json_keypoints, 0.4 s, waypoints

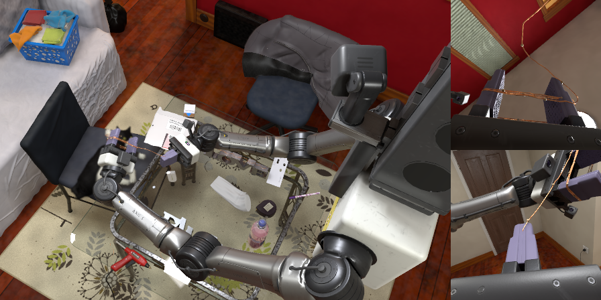R 595 41 1329, 37 91 20, 93 -36 -5, 0. L 723 60 1389, 31 -94 16, 66 33 67, 54. Base. Camera 192 546 2482, 19 -47 -86, -89 -46 6
{"right": {"points": [550.9, -67.7, 1304.8, 585.5, 45.0, 1329.2, 604.1, 37.7, 1328.3]}, "left": {"points": [686.2, 172.1, 1368.9, 747.2, 71.9, 1413.5, 698.7, 47.3, 1363.8]}, "base": [0.0, 0.0, 0.000]}

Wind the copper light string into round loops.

{"right": {"points": [580.6, -63.0, 1284.5, 584.2, 47.2, 1332.8, 604.1, 45.0, 1332.3]}, "left": {"points": [654.4, 134.5, 1464.5, 656.7, 17.1, 1509.1, 656.8, 12.4, 1435.2]}}
